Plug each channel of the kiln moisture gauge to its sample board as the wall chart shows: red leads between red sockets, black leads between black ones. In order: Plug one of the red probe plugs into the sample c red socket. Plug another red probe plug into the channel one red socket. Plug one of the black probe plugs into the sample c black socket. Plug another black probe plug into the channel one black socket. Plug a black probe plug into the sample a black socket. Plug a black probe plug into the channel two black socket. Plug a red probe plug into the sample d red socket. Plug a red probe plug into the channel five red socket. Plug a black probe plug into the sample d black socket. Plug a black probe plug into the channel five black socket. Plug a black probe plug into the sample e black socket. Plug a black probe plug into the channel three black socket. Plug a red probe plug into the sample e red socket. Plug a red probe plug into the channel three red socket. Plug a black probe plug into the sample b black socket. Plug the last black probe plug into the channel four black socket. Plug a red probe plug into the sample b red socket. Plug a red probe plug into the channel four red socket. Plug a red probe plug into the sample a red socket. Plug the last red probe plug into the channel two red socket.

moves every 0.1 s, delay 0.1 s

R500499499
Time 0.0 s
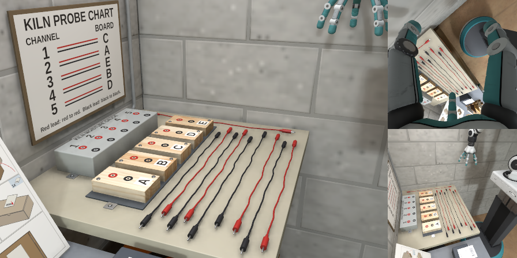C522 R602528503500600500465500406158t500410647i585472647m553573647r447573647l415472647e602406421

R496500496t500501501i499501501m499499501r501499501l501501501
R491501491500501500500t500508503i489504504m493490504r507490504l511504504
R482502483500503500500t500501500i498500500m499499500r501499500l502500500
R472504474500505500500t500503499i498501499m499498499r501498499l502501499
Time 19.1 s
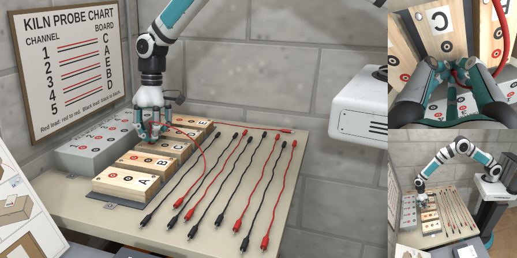C522 R466603494496599484400496496011t500485644i513494644m507512643r492509643l488496642e538475470

R502498500t500491502l490497504
R503495500t500495502i504499501m503503501l492498503
R502490500t500499501l493498503
R501476500502500500500t500501500m499499500r500499500l496499501
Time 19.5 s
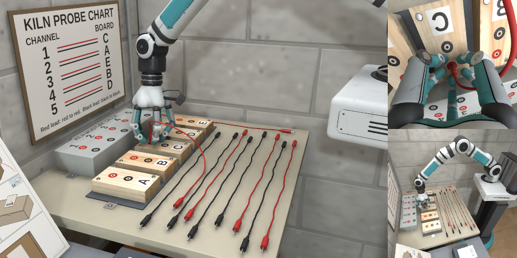C522 R467602494497599484400496496037t500473647i525492647m516521646r484521647l476492647e539473470

R501461499505500499500i499500500r501499500l501500500
R502449496508501498500
R504445492510503498500t500501500
R508454480508507498500
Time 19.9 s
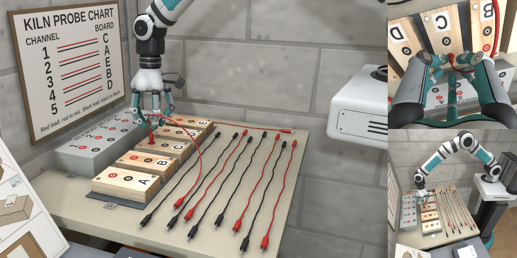C522 R467587493498600491400497496035t500474647i524492647m515520646r485521647l475492647e543464465

R513469465505512498500
R518485450503518498500
R521495441501522499500
R522499437500523500500
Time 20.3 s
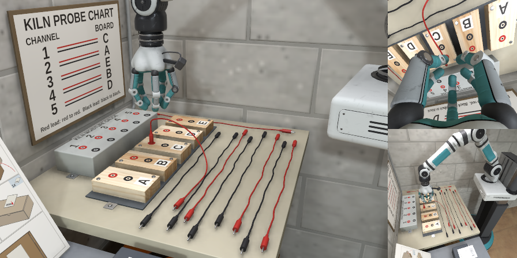C522 R473573475500600501402500519034t500475647i524492647m515520646r485521647l476492647e553450450

R523500438499523500500
R522504440499523500500
R520512445499521500500
R517527455499517500500
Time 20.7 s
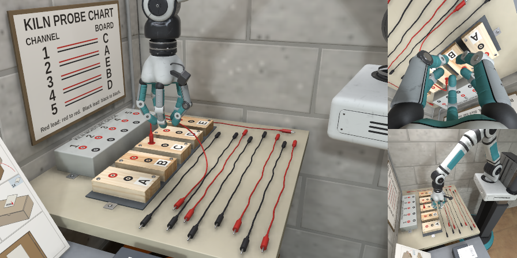C522 R481574451500600501412499547034t500475647i524492647m515520646r485521647l476492647e558445442

R513541465499514500500
R510548475499510500500
R507546483499506500500
R505533491499503500500
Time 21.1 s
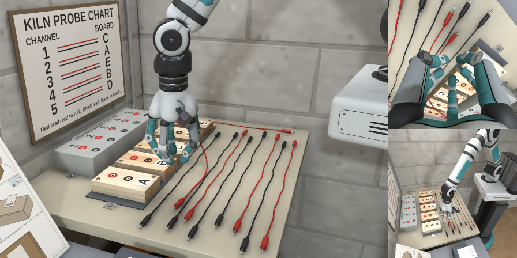C522 R486590435500600501424500565034t500475647i524492647m515520646r485521647l476492647e552449435

R503518496
R502507499500501501500
hold
hold
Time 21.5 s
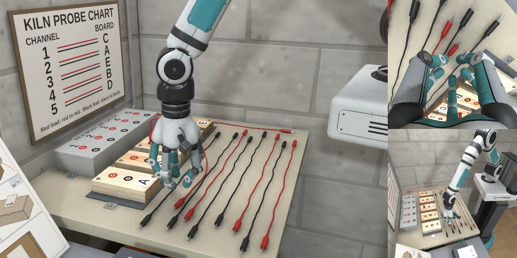C522 R487600432500600500427500568034t500475647i524492647m515520646r485521647l476492647e546454434

hold
R502504498500501500500
R503509495500503500500
R504514492500505500500
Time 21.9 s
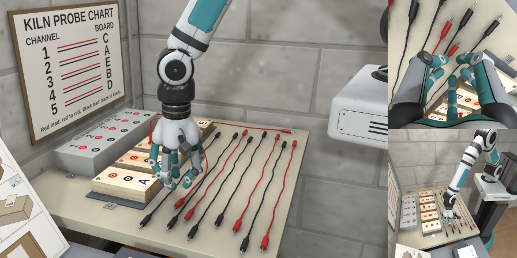C522 R487602431500600500428500569034t500475647i524492647m515520646r485521647l476492647e545456433

R504515491500505500500
R503515493500504500500
R503513495500503501500
R502510498499502501500
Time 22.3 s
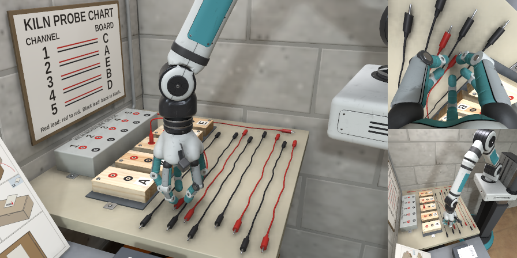C522 R488608428500600501432500573034t500475647i524492647m515520646r485521647l476492647e542459432

R502508500
R502506501500500500500
R503507501
R503507501
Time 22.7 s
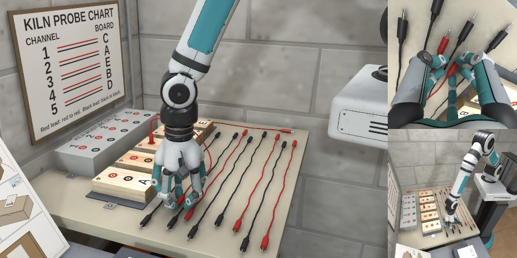C522 R488611427499600500433500574034t500475647i522492645m515520646r485521647l476492647e540461431

Rt500502500i502500502m499499500r501499500l503501499
R503506502499500500500t500505500i499501502m497496500r503496500l506502499
R504507502497500501500t500508500i496502503m495493500r505493500l509503500
R504507503496500501500t500506500i494503503m494492500r506491500l510503500
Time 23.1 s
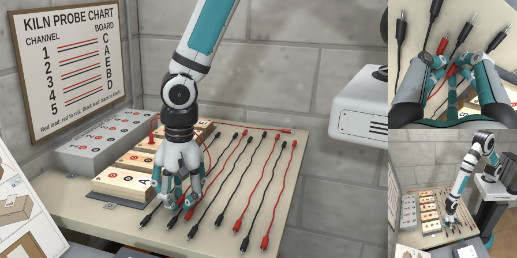C522 R488611427497600497433500574029t500478647i520492644m513518647r487519647l479493647e540460432

R504507503496500501500t500505500i493503502m497496500r503495500l505502500
R504509502496500501500t500503500i497502501m498497500r501498499l502501499
R504510502497500501500t500505498i495503497m496495497r505493496l509503496
Rt500509495i488505493m492489493r509486492l516506492
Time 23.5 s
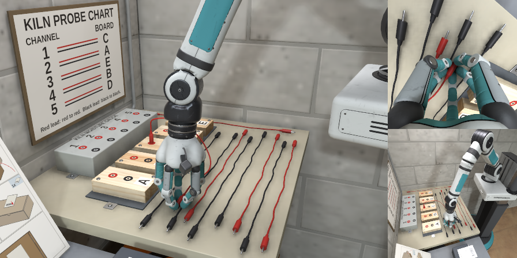C522 R488611427494599491433503574018t500484647i519492647m509513647r489516648l483494648e541460434

Rt500513492i480508488m488484488r513480487l522508487
R503509501500500499500t500513492i477509487m488484487r513479486l523509485
hold
Rl520510486
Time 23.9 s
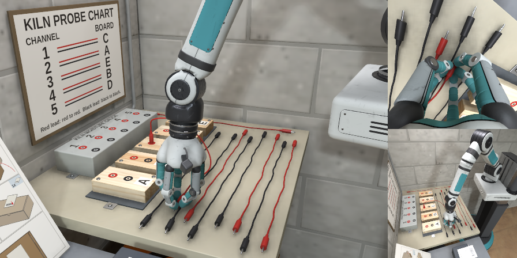C522 R488611427493599489433504574009t500489644i518493645m506509645r494513646l488493646e541460435

Rr510481486
hold
hold
R504503501503500498500
R504498501504500497500
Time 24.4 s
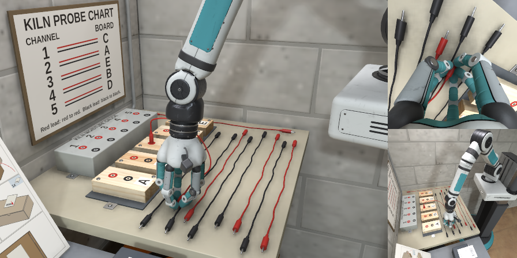C522 R488611427493599489433504574008t500489644i517493645m506509645r494513646l488493646e541460435

R504488502506503496500
R502478503507507496500
R501474504506514496500
R499477505505522497500
